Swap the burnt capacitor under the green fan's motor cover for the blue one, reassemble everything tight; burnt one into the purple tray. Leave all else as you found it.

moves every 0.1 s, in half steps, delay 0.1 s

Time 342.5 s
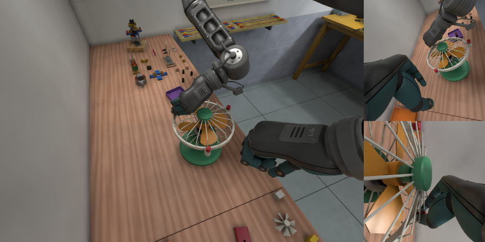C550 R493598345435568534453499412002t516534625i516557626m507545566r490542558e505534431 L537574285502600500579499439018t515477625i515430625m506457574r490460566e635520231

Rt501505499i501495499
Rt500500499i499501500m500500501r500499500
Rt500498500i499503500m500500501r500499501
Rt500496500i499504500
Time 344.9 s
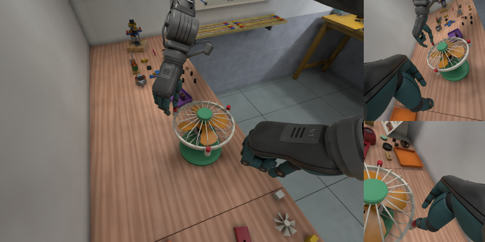C550 R490595342500600500454500411013t515527625i515567625m507543574r490540566e506524453 L537574285502600500579498439018t515477625i515430625m506457574r490460566e635520231

R503518499
R504524500t500501500
R506530501
R508532502
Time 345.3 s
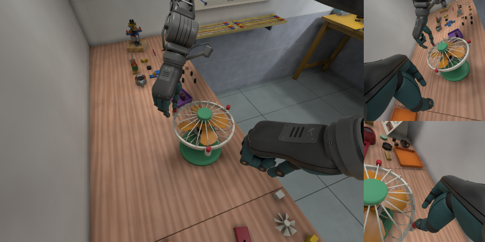C550 R490595342500600500454499411015t514525624i515567625m507543574r490540566e506525452 L537574286501600500579499439018t515477625i515430625m506457574r490460566e635520231

R509532505t501504500
hold
Rt502505500
hold
R506524505t503505500
R506510505t503505500
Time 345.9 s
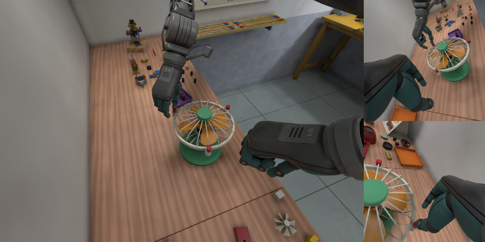C550 R490596341500600501454500411015t514526624i515567625m507543574r490540566e506525451 L537574286501600500579499439018t515477625i515430625m506457574r490460566e635520231

R507488504t503505500
R506460501t503504500e496480512
R506438523496496503500t501500500
R510436568499488502500t499497500
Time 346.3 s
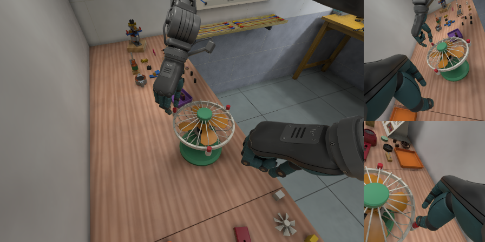C550 R491589343499600500455499411009t517531624i515567625m507543574r490540566e505521454 L537574285502600500579499439018t515477625i515430625m506457574r490460566e635520231

R520448609500482500500
R526458624500478500500
R525462626500478500500
R524464623501478498500
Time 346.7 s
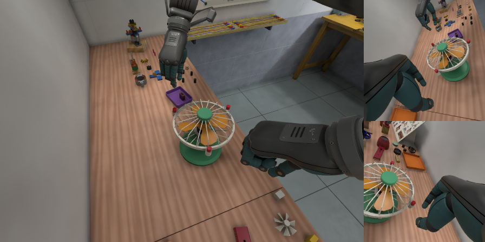C550 R495579367498600500468499405013t516528624i515567625m507543574r490540566e517510477 L537574285502600500579499439018t515477625i515430625m506457574r490460566e635520231

R522468610501480498500
R519474589501484498500
R511482557500490500500
R505492525
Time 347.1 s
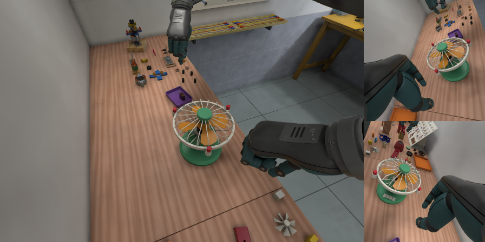C550 R499574385499600500478500402013t515528624i515567625m507543574r490540566e530503490 L537574286502600500579499439018t515477625i515430625m506457574r490460566e635520231

R500498504501498498500
hold
hold
hold
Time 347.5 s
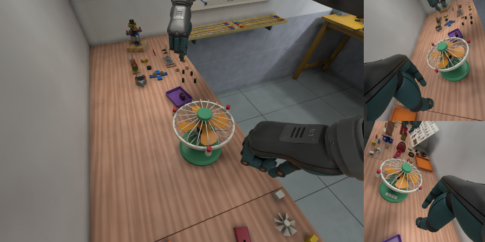C550 R499573386499600500480500402013t515528624i515567625m507543574r490540566e532502492 L537574285502600500579499439018t515477625i515430625m506457574r490460566e635520231

hold
hold
hold
hold
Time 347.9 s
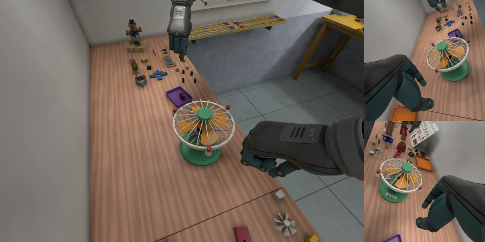C550 R499573386499600500480500402013t515528624i515567625m507543574r490540566e532502492 L537574285502600500579499439018t515477625i515430625m506457574r490460566e635520231

hold
hold
